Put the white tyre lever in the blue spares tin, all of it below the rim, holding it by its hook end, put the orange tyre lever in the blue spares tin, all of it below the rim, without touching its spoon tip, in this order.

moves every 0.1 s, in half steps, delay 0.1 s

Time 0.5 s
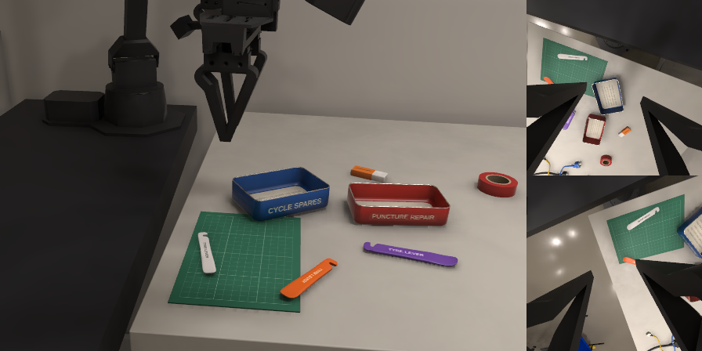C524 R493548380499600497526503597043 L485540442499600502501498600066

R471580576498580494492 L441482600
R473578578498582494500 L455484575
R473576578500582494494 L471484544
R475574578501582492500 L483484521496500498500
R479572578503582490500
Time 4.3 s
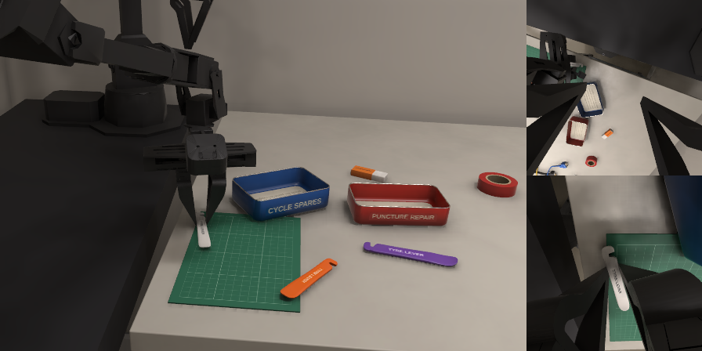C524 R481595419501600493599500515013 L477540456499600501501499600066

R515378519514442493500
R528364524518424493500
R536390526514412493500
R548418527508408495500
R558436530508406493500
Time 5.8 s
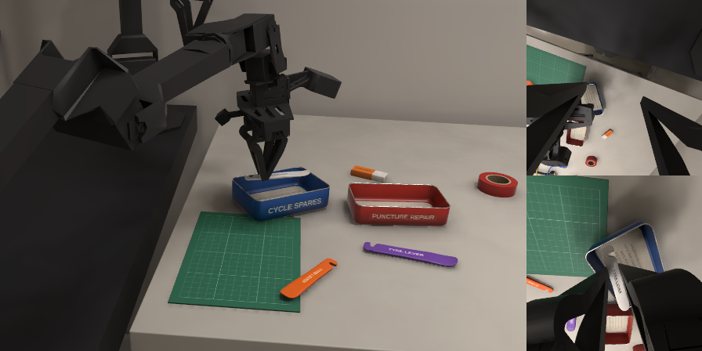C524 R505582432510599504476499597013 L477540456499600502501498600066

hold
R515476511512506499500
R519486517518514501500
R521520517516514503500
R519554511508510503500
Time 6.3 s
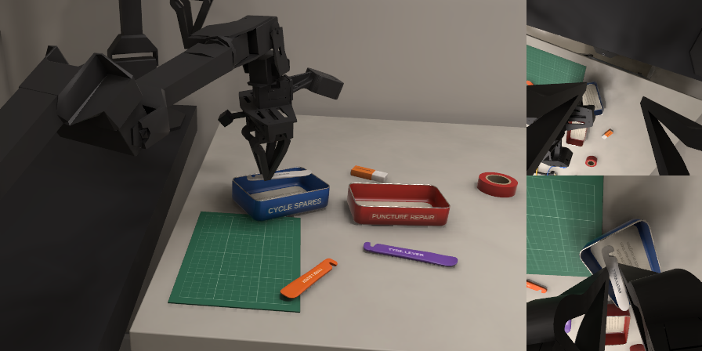C524 R506585434509599509480493598013 L477540456499600502501498600066

R512560503
R506552502
R504526502
hold
hold
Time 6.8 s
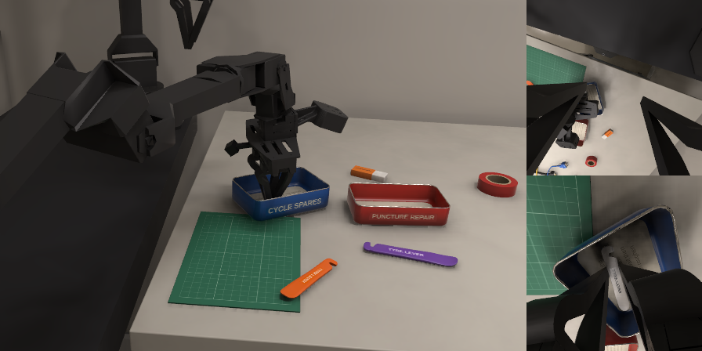C524 R507594434508599508481493598013 L477540456499600502501498600066

hold
R504490502502502498510
R504490502502502498508
hold
hold
R506462500506502498500
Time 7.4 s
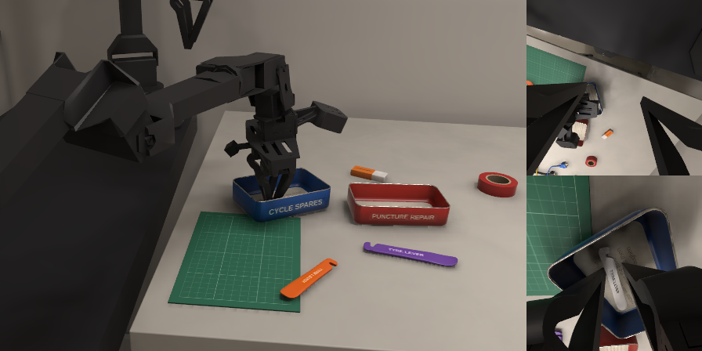C524 R507594434508599508481493598021 L477540456499600502501498600066

R506410502510502495500
R509370491512496493500
R519342479513484491500
R533340460517472485504
R543374429517464483500
R549414404515460481504
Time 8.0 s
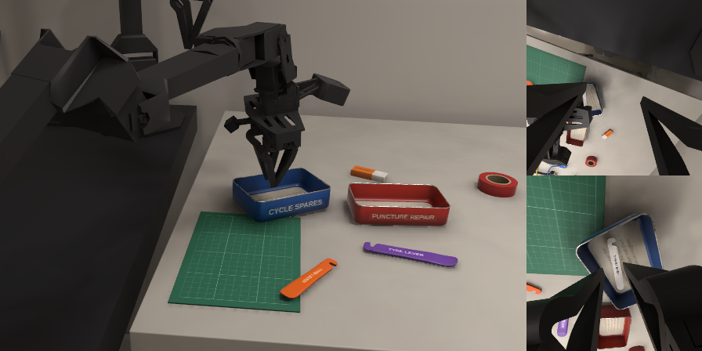C524 R508579430509599511471492595025 L477540456499600502501498600066

R550442390515458481500
R550460388513458479500
R546476390512456477500
R545490395512456477500 L496482500
R543506399512456475500
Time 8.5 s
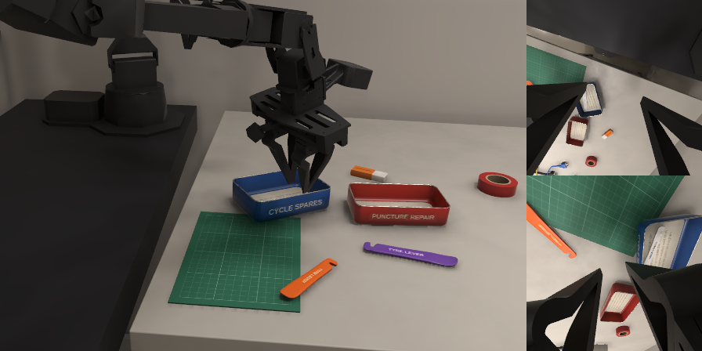C524 R517577409515597520441493581029 L477540456499600502501498600066

R538524411510462477500
R529542430509470481500
R519538455507480487500
R511516479
R506492494506496494500
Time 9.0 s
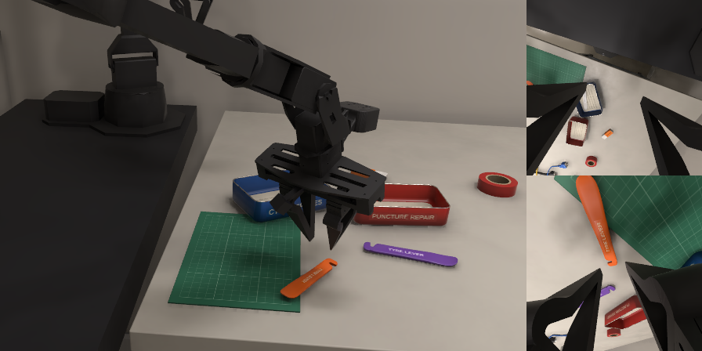C524 R523588394518595526423497564029 L477540456499600502501498600066

hold
hold
R500504500504502498500
R496528498504506500500
R494540498
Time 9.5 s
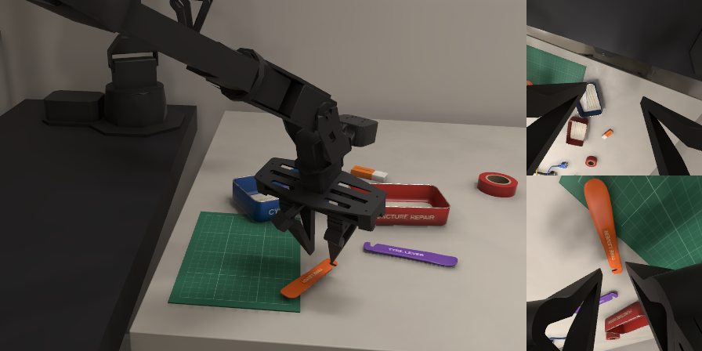C524 R523590393519594527423497564029 L477540456499600502501498600066

R496536498502504500500
hold
R500502504
R498502504502500500471
hold
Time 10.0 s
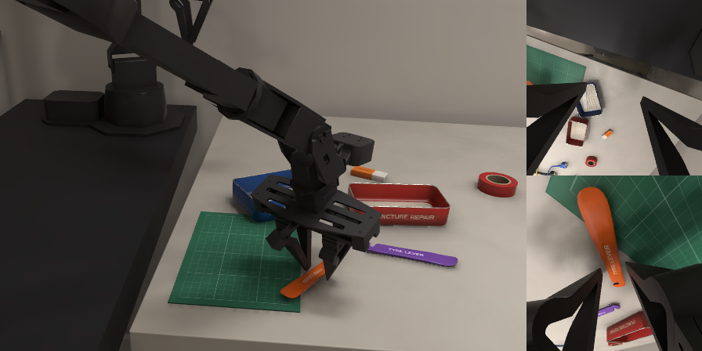C524 R522595392519594527424497565029 L477540456499600502501498600066

R498502504
R491502511500498500500
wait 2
R501442516506502496500
R508390528510508495500
R504368554510520497500
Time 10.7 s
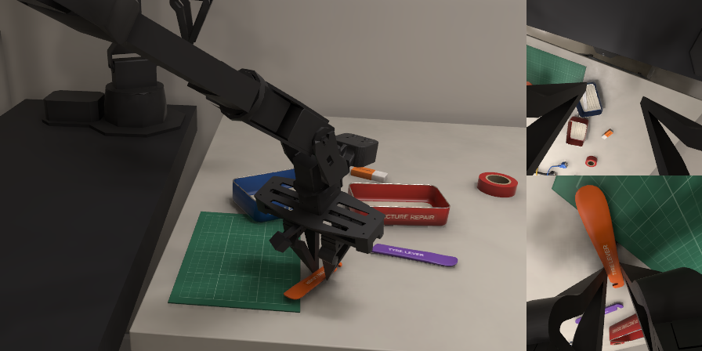C524 R523595391519595526426496567017 L477540456499600502501498600066

R502364586510532497500
R488394613510538501500
R475422634510538503500
R470452646508538503500
R473464650508540503500
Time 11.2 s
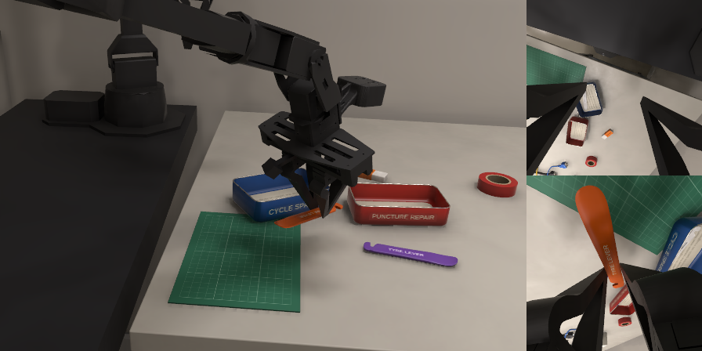C524 R521578408522594525444491583017 L477540456499600502501499600066

R473474652510540503500
R474482648510540501500
R477494632510534501500
R482502608508528499500
R489498571
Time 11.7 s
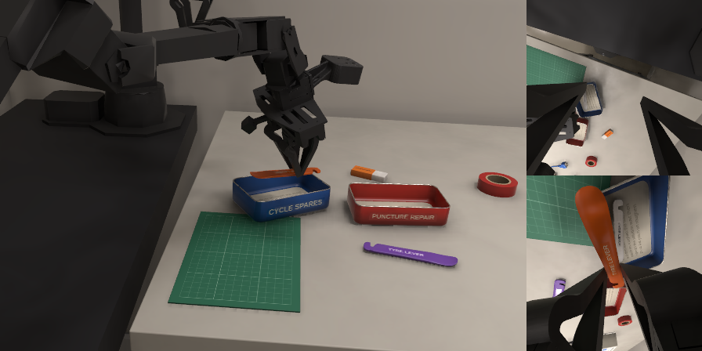C524 R515579435524595521470486594017 L477540456499600501501499600066

R497488538506510498500
hold
hold
R511472513512502495500
R513480517514502495500
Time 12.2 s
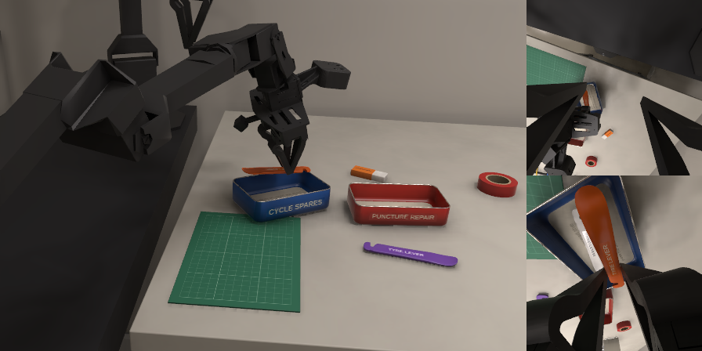C524 R514582441524595520475486596017 L477540456499600501501499600066

R513516515510502495500
R513550507504502498500
R510556503
R510546499500502500500
R508520499
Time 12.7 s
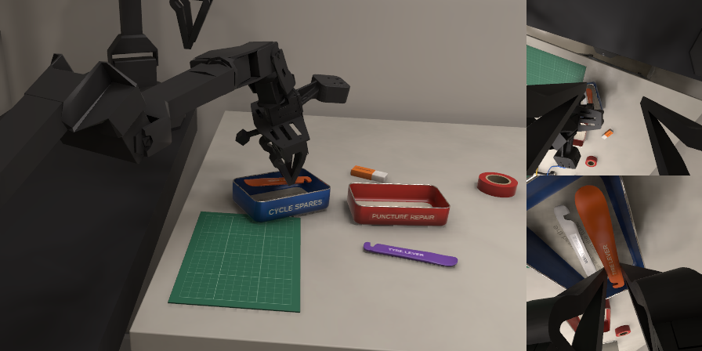C524 R515591443525594522475484595017 L477540456499600501501499600066

hold
hold
R508488499504502498510
R508488499504502498508
hold
hold
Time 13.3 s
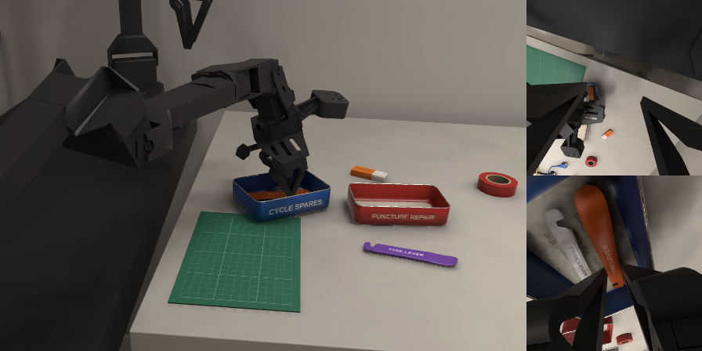C524 R515593443525594523474484595017 L477540456499600501501499600066

hold
hold
R508480497
R510436497504502498500
R510386495508500495500
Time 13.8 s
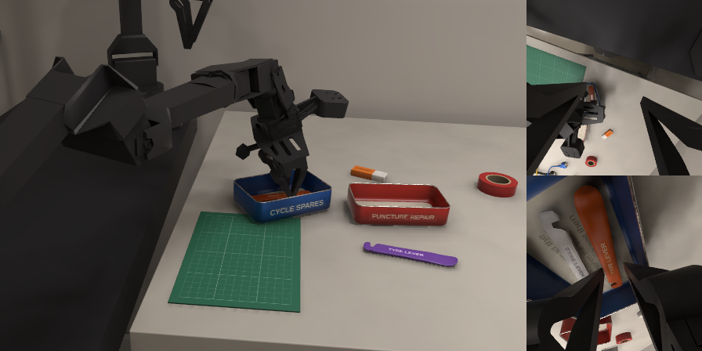C524 R515593443525594523474484595025 L477540456499600501501499600066

R505346486510498495500
R496324472508498497507
R485320457504500502500
R472346440497500508500
R458374423495500510500
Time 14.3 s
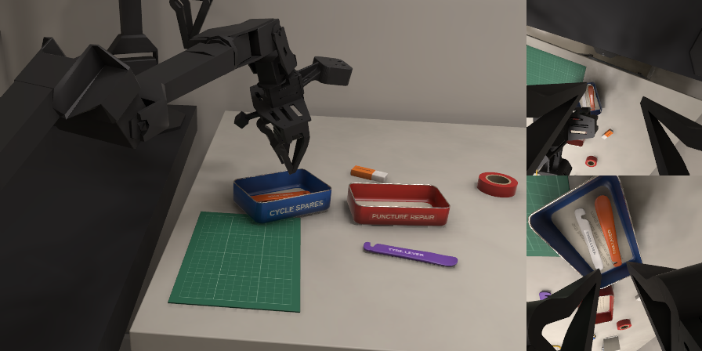C524 R513575438523595520475486596032 L477540456499600501501499600066

R449394409495500510500
R447408409497500508500
R454422419500500506500
R468440444502500504500
R484452467
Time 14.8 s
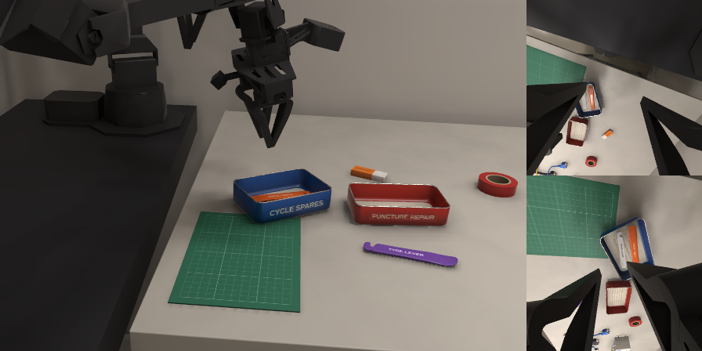C524 R503564422514598513475491597032 L477540456499600501501499600066

hold
hold
hold
hold
hold
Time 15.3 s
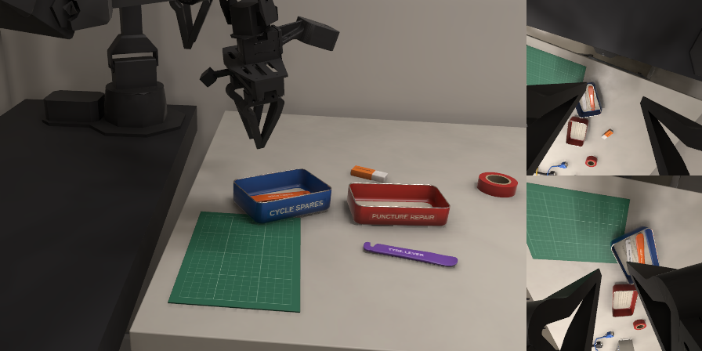C524 R501563420513599512476492597032 L477540456499600501501499600066

hold
hold
hold
hold
hold
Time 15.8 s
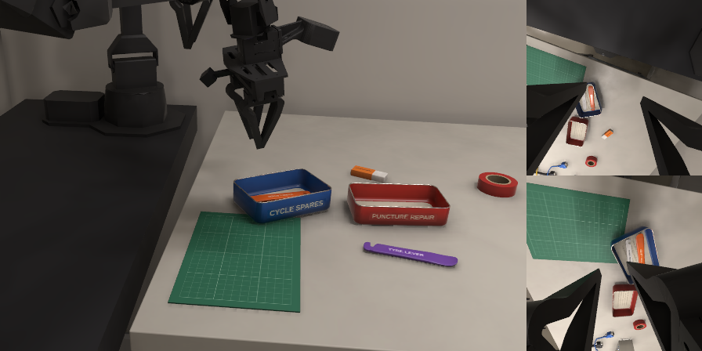C524 R501563420513599511476492597032 L477540456499600501501499600066

done
